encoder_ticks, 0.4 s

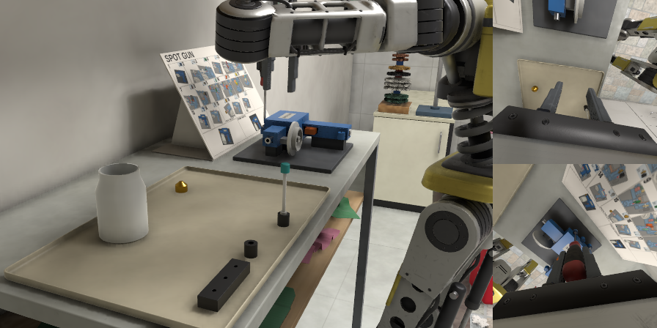R joints 101 -6 -93 47 101 -94 -26, 525 48 231, -1 1 -100, 98 -19 -1, 29. L joints 83 63 -66 129 99 -106 -8, 329 231 223, 0 0 -100, -97 -26 0, 46. Torso joints 467. Base. Camera -328 1050 391, 64 -70 -31, -74 -68 1
3193,1984,993,2588,3199,978,1756,29,2993,2760,1300,3518,3173,843,1958,46,467,0,0,2048

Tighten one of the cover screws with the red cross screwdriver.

3186,1973,1011,2568,3181,958,1124,19,2993,2760,1300,3518,3174,843,1958,46,466,0,0,2048
